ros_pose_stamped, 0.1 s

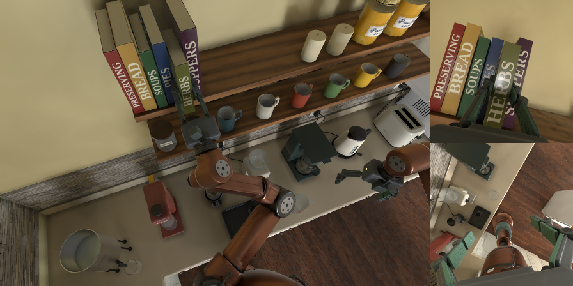R 558 -115 1640, 0 0 -100, 0 -100 0, 138. L 485 525 1988, 67 68 31, 71 -70 0, 35. Camera 101 239 2499, 43 21 -88, 42 -91 -1
right_pose: {position: {x: 0.5581, y: -0.1149, z: 1.6402}, orientation: {x: -1.000, y: 0.000, z: 0.001, w: 0.000}}
right_gripper: {position: 0.1380}
left_pose: {position: {x: 0.4847, y: 0.5253, z: 1.9882}, orientation: {x: -0.543, y: -0.227, z: -0.746, w: 0.311}}
left_gripper: {position: 0.0354}

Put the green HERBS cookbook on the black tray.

right_pose: {position: {x: 0.5578, y: -0.1153, z: 1.6402}, orientation: {x: -1.000, y: 0.000, z: 0.001, w: 0.000}}
left_pose: {position: {x: 0.4835, y: 0.5237, z: 1.9934}, orientation: {x: -0.544, y: -0.228, z: -0.746, w: 0.311}}
left_gripper: {position: 0.0000}
